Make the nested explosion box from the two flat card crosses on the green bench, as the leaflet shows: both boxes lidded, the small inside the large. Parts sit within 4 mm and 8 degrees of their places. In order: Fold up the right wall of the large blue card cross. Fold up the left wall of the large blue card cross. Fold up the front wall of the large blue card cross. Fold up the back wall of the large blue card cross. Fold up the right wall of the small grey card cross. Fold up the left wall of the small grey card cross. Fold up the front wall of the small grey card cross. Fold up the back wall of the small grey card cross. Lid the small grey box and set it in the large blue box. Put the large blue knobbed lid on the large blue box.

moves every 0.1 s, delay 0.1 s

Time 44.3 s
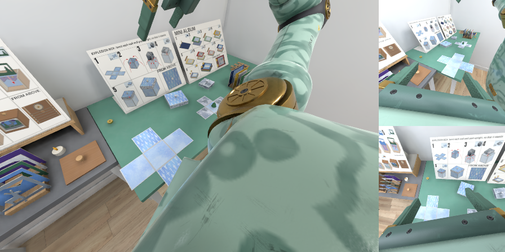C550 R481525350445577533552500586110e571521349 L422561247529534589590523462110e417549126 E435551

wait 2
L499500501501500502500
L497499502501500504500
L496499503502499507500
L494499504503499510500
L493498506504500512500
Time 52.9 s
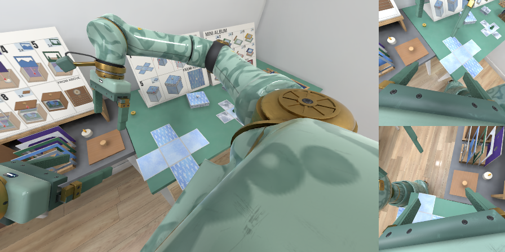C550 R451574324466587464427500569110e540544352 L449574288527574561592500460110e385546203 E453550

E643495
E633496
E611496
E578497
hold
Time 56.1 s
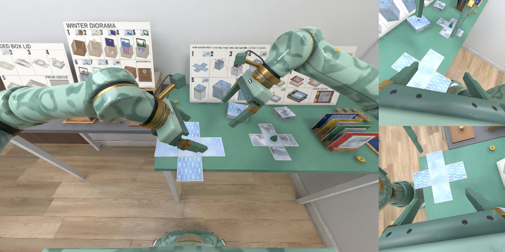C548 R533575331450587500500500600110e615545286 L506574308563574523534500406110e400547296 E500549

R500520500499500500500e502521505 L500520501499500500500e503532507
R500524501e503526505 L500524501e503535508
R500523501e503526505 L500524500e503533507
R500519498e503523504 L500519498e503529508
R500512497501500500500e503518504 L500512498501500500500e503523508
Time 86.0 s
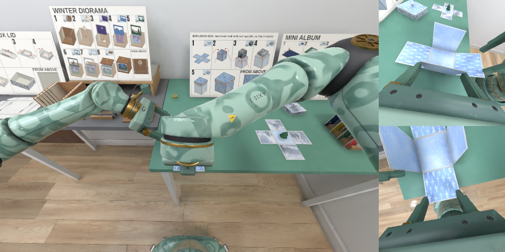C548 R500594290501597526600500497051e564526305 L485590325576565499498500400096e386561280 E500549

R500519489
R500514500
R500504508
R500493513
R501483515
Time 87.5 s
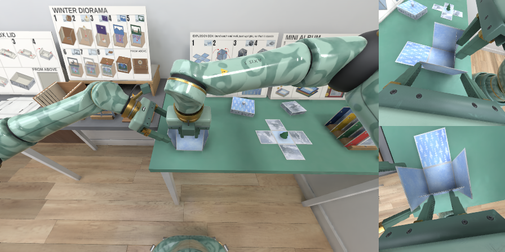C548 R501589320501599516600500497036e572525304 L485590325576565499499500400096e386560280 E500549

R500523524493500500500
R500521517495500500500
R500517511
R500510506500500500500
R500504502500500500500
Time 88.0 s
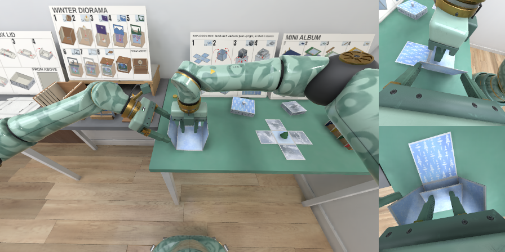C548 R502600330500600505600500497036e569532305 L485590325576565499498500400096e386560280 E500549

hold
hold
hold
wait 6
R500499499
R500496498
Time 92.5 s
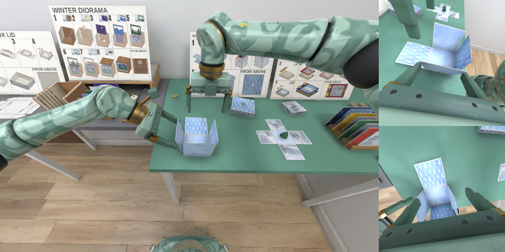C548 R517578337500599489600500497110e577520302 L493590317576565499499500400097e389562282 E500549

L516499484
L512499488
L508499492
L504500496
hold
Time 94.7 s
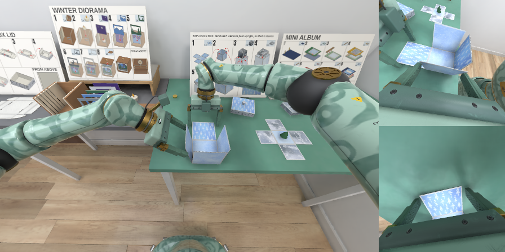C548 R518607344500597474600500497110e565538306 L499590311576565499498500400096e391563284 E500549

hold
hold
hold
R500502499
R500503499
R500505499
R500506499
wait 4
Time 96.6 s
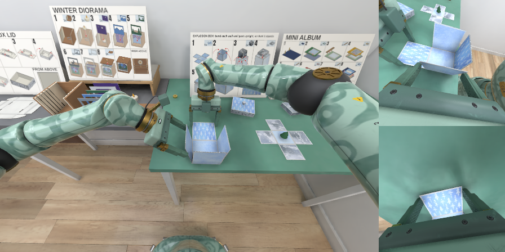C548 R518606344500597474600500497096e566538306 L499590311576565498498500400096e391563284 E500549

hold
R500498498
R500494497
R500485496
R499478493
R499475490
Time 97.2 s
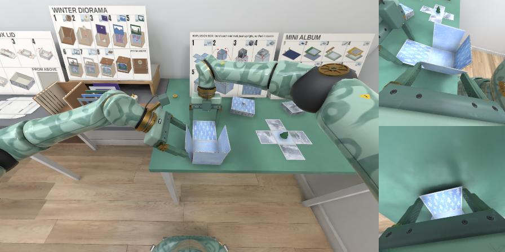C548 R518601343500597475600499497097e568535305 L499590311576565498498499400096e391563284 E500549

R499475488
R500478485
R499481485499499501500
R499486487
R499491490498499501512
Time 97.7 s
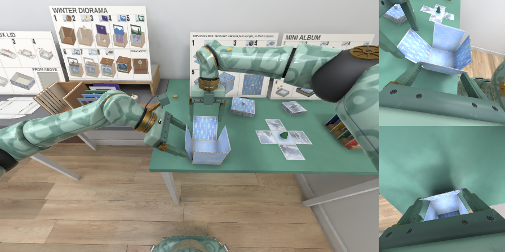C548 R518591337500597476600499497097e573528304 L499590311576565499499499400096e391563284 E500549

hold
hold
hold
R500499500500499501495
R500501506
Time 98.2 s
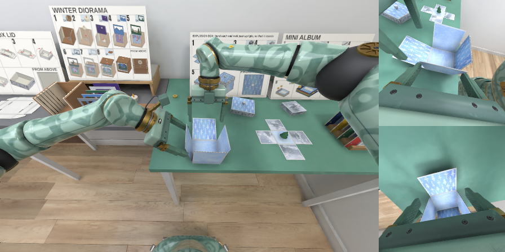C548 R518590336499597474600500498104e573528304 L499590311576565499498500400096e391563284 E500549

R500504514500500500478
R500508524
R500513531500500500469
R500518530
R500520524501500500484
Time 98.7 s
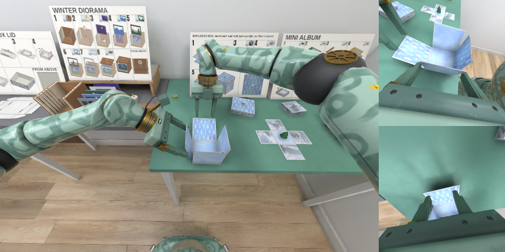C548 R518596349499596473600500498051e561533305 L499590311576565499498500400096e391563284 E500549

R500519511
R500515499
R500504491
R500493486
R500483483
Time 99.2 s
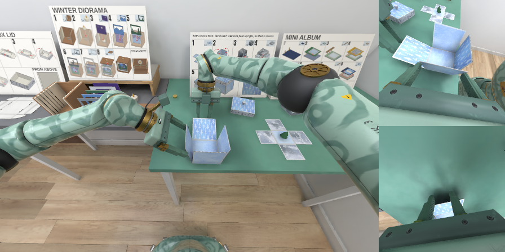C548 R518601349500597474600500498036e562535306 L499590311576565498498499400096e391563284 E500549

R500477480
R500476475
R500477471
R500482467 L500499500
R501487464501500500500
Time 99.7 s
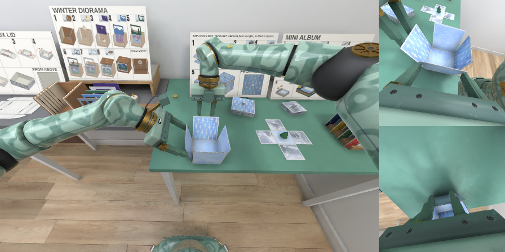C548 R517589335499597475600500498036e574527304 L499590311576565499498500400096e391563284 E500549

R500493463503500500500
R500500464505500499500
R500507465507500499500
R500513467508500500500
R500519471508500500500e512514498
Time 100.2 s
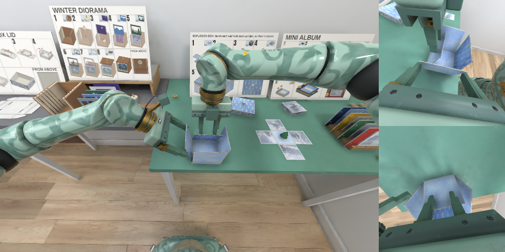C548 R517590316500599486600500497036e586527301 L499590311576565499498500400096e391563284 E500549

R500523475507500500500
R500522482505500500500
R500518488
R500511493
hold
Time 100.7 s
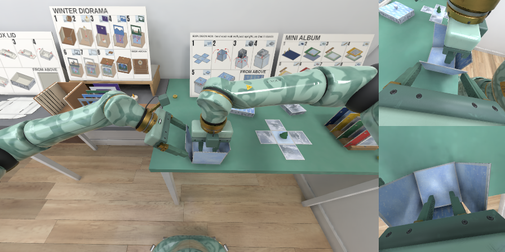C548 R517601307500600494600500497036e588534301 L499590311576565499498500400096e391563284 E500549

R500500499
hold
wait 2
R500500499501500500500
hold
hold
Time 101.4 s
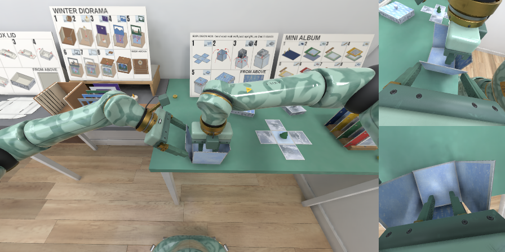C548 R517601307500600495600500497036e588534301 L499590311576565499498500400096e391563284 E500549

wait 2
R500499500
R500496501
R500492504499500500500
R500484511496500500500
R500476519494500500500
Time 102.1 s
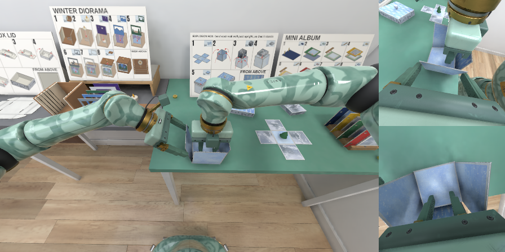C548 R517599309500600493600500497036e587532301 L499590311576565499498500400096e391563284 E500549

R500474527492500500500
R500477534490500500500
R500485538490500501500
R500492538492500501500
R500497529496500500500
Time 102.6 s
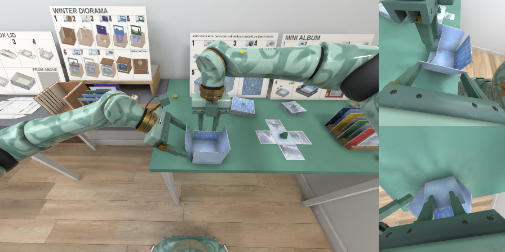C548 R517588326499597476600500497036e579526303 L499590311576565499498500400096e391563284 E500549

R500500519499500499500
R501501509
hold
hold
R500500500
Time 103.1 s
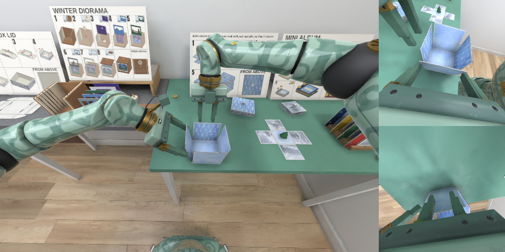C548 R518588333500597474600500497036e575526304 L499590311576565499498500400096e391563284 E500549

hold
hold
hold
R500493502502500500500
R500485506504500500500
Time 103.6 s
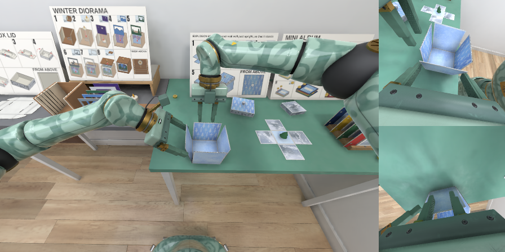C548 R517587334500597475600500497036e575526303 L499590311576565499498500400096e391563284 E500549

R500480509505500500500
R500479509505500500500 L502499499500500502500
R500486506504500500500 L504499500500500506500
R500493502 L505499500501500510500
L503498503501500511500
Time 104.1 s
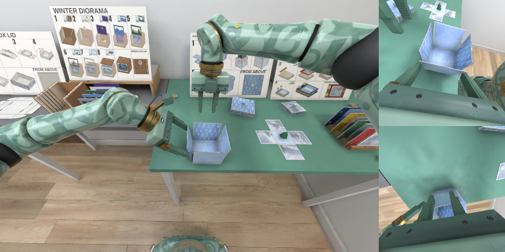C548 R518579338500598482600500497036e574521302 L500590311570571499498500400096e394560287 E500549

R500499500 L498498506500500510500
L491498510500500507500
L486499512
L487499509500500501500
L492499505500500501507
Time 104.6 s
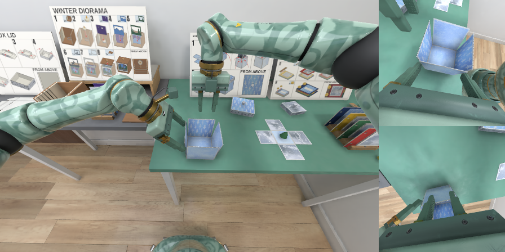C548 R518579338500598482600500497036e574521302 L496590317562578499498500400096e395555290 E500549

R501499499501498501500 L497499502
R502498498501497501500 L499499501500500500514
R503497497503493502500 L497495500
R504496495504489504500 L494489499
R505495494505486505500 L489477499
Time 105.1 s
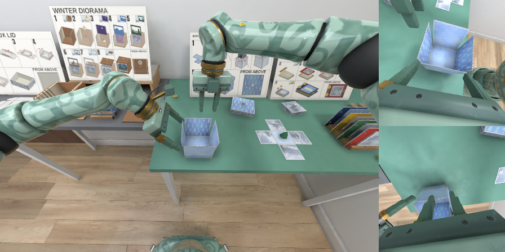C548 R519578337498599486600503508036e578520301 L494587317562579499498500400110e394554289 E500549

R506495493506485506500 L487466498500499500500
R506494493506484506500 L496463494500496500500
R506494493505483506500 L510466490500493501500
R506496493505484506500 L526476484499489502500
R506497493506484506500 L538487479499485502460
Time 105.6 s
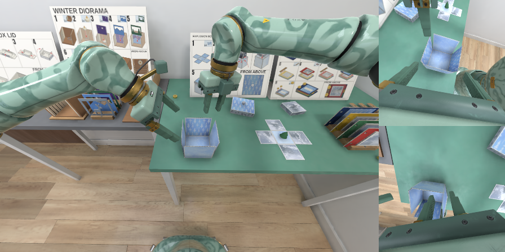C548 R522575334490599495592511538036e589520298 L496570314560579505509500400110e395545291 E500549

R506497493506484506500 L543496476500484503460
R506497492505484506500 L541501477500485502460
R506497492505484506500 L531502483499488501460
R505497493506484506500 L519503489499492501460
R505497493506483506500 L509502494500496500484
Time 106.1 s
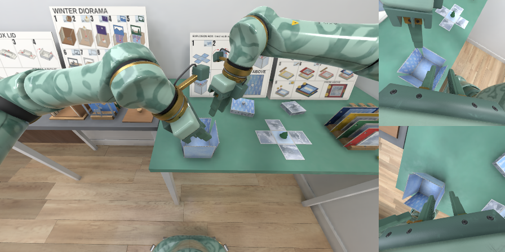C548 R525574330479598502574515566036e600522294 L514571304554582519533500406015e414540301 E500549

R505497492506484506500
R505497492506484506500 L500499499
R505497492505484506500
R505496492505484506500
R506497492506484506513
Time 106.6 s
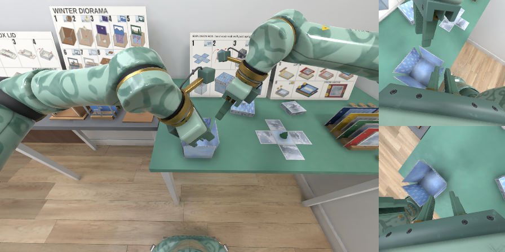C548 R528572326467594504548513587036e609525288 L515571303554582520534500406014e414540302 E500549

R506498492506484506500
R505498492505483506516
R505499492505483505500
R505500492506484505517
R505500491506485506500
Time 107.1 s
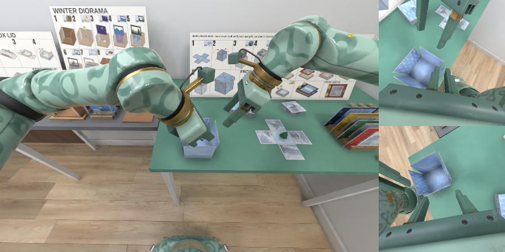C548 R531572322456590503517506598082e616529282 L515571303554582519534500406014e414540301 E500549

R505499492505486506504
R504499494503489504500
R502500496502493502500
R501500498501497501500
hold
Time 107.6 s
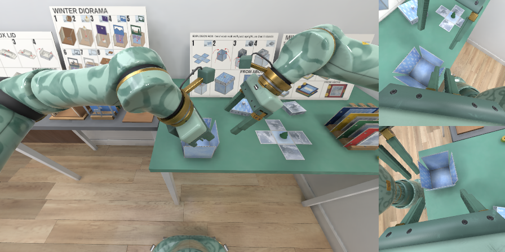C548 R532572319450587500500500600086e620532279 L515571303554582519534500406014e414540302 E500549

hold
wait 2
B500498500
B501491500
B502481499
B503472499
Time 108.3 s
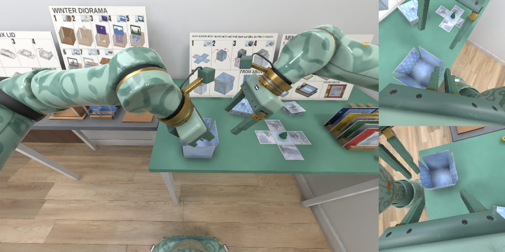C548 R533572319450587500500500600086e622532279 L515571303555581520534500406014e417540302 E500549

B505464499
B506456500
B506449500
B507444499
B508441499
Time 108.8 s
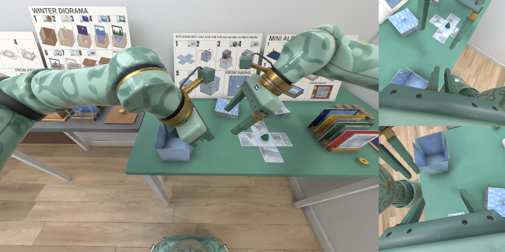C548 R533572319450587500500500600086e623532279 L515571303554582519534500406014e418540302 E500549

B508438499
B508437499
B508439499
B507442499
B506447499
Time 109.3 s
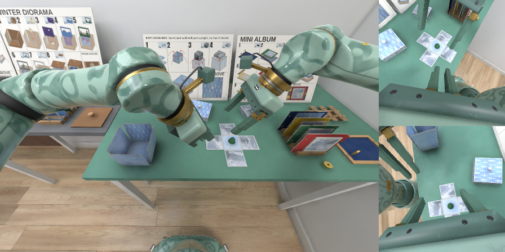C548 R532572319450587500500500600086e623532279 L515571303554582519534500406014e417540302 E500549

B506453499
B505459499
B504468500
B503477500
B502486500
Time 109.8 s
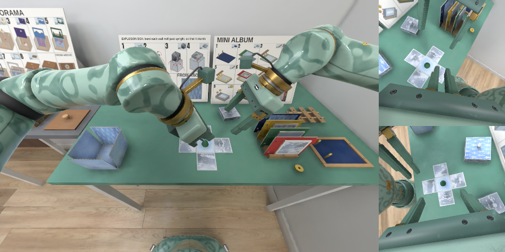C548 R532572319450587500500500600086e620532279 L515571303554582519534500406014e415540302 E500549

hold
hold
R498499499
hold
hold
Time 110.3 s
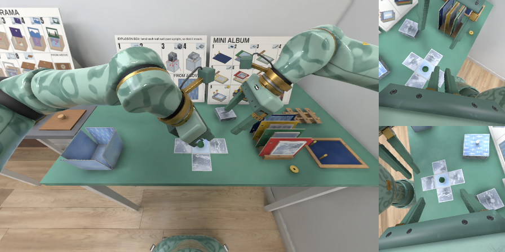C548 R532572319450587500500500600086e620532279 L515571303554582519534500406014e415540302 E500549

hold
hold
L500507500
L500516500
L500528501
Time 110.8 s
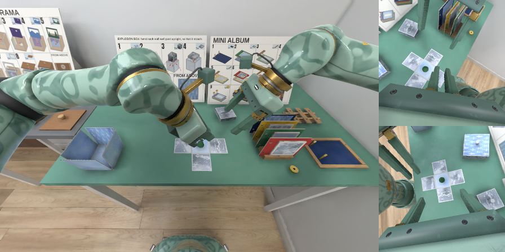C548 R532572319450587500500500600086e620532279 L515573303554582519534500406014e414542301 E500549

L500539501
L500545501500501500500
L500546501
L500541501
L500533500
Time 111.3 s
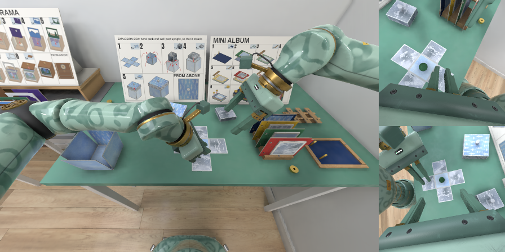C548 R532572319450587500500500600086e620532279 L515596304554582518533500406014e413557299 E500549

L500524500
L500517500
L499511500
L499507500
hold
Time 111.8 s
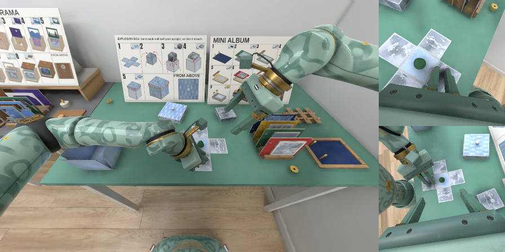C548 R532572319450587500500500600086e620532279 L515606304555581519533500405014e412562297 E500549

hold
hold
hold
hold
R497505500 L497505500
R493511499 L493505499
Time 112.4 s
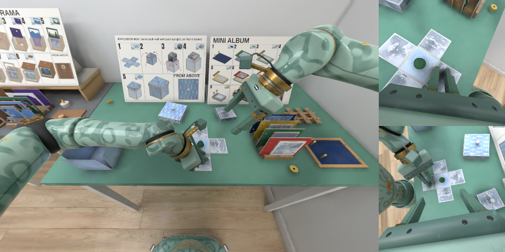C548 R532573319450587500500500600086e619532280 L515606304556581519533500405014e412562297 E500549

R488520499 L486505499
R484527499500501500500 L481505499
R482530499 L479505498
R484529499501501500500 L480505498
R487522499 L484505499
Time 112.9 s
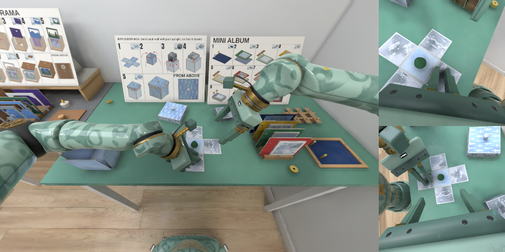C548 R524587318451587500501500600086e615539284 L507605304556581519533500405014e403562293 E500549

R492514499 L489505499
R496507499 L493505499
hold
hold
hold
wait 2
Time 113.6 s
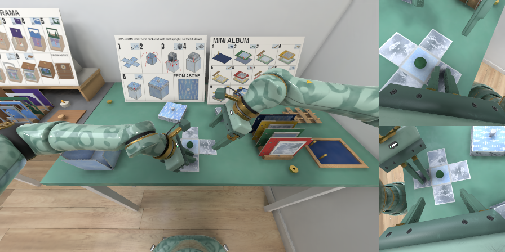C548 R522591318450587501501500600086e614541286 L504606304556581519532500405014e401562292 E500549

R500500501
R500500502
hold
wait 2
R500507500500501500500
R501516500500502501500
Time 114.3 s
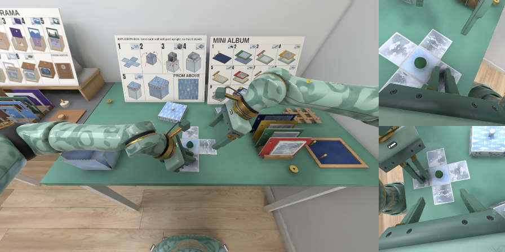C548 R522591319450587501501499600086e614541286 L504606304556581519533500405014e401562292 E500549

R501524499500502501500
R501528500500502500500
R501525500
R500519500
R500513500
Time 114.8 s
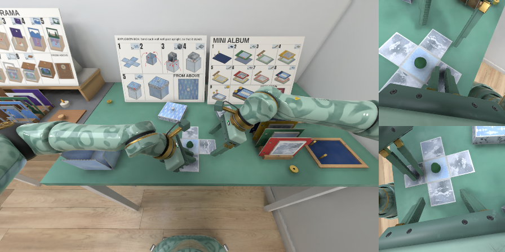C548 R523605318450587502504500600086e614548285 L504606304556581519533500405014e401561292 E500549

R499508500
hold
R500504500
L498505499499500502500
hold
hold
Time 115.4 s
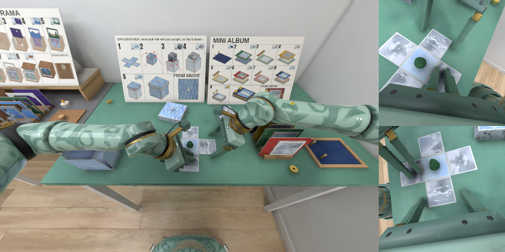C548 R523607318450586502504500600086e614549285 L504606304555581519532501405014e401561292 E500549

R500504500500500499494
R500503499500500499489
hold
R500502500500500500480
hold
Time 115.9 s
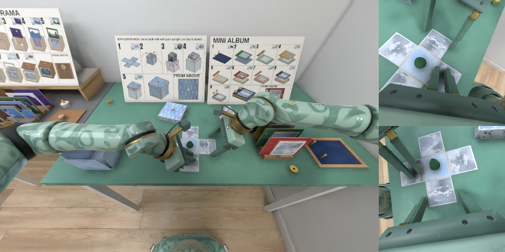C548 R523607318450587502504500600066e614549285 L504606304555581520532501405014e401561292 E500549

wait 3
R499499500
R499496500
R498491499
R497486499
R494484500
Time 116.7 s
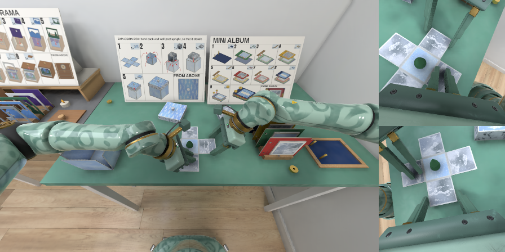C548 R522604318450587502504500600066e614547285 L504606304555581519532501405014e401561292 E500549

R492484500
R490485500e494490506
R490487500
R491490500
R494493500500500500513
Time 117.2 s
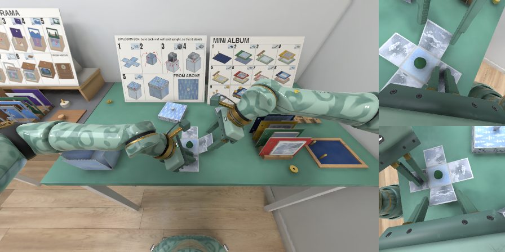C548 R518596318450587503504499600066e611543288 L504606304555581519532501405014e401561292 E500549

R497496500
hold
R499500500
R501501500499500501494
R507503500
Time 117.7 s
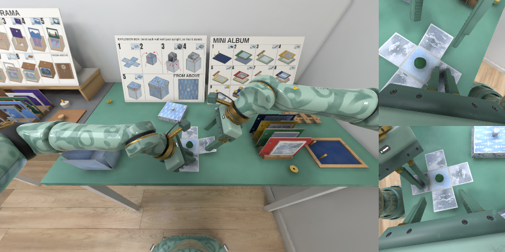C548 R517595318450587502504500600078e611543288 L504606304555581519532500405014e401561292 E500549

R514505500500500500480
R523510499
R528515499500500500471
R523518499
R512518499
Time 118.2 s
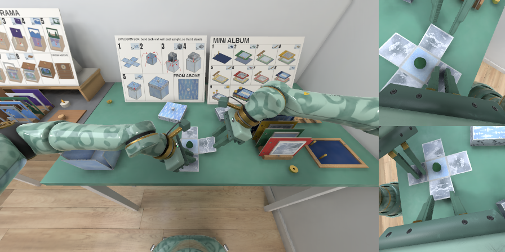C548 R528600318450586502504500600024e618545281 L504606304555581519532501405014e401561292 E500549

R499511500
R490503501
R486494501
R484487500
R481484500
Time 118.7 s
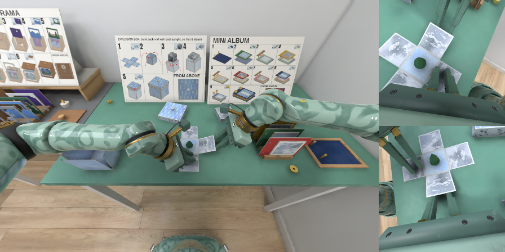C548 R525603318450587502504500600024e616546284 L504606304555581519532501405014e401561292 E500549

R479484501
R476488501500500499500
R474493501
R474498501500500498500
R476502501500500497500
